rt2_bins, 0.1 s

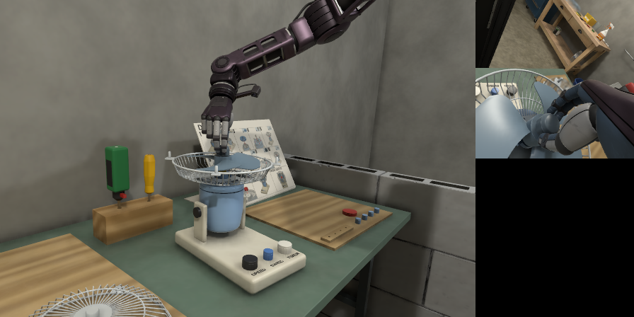R 444 -191 242, -2 2 -100, -32 95 2, 25, tips 13 21 105, 20 60 105, 5 58 106, -8 34 55, -18 32 50. Base. Camera 92 446 363, 43 -88 -20, -89 -45 4

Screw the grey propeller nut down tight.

0 128 128 128 126 128 96 228 128 132 127 128 125 128 128 126 127 128 128 127 128 128 127 128 128 128
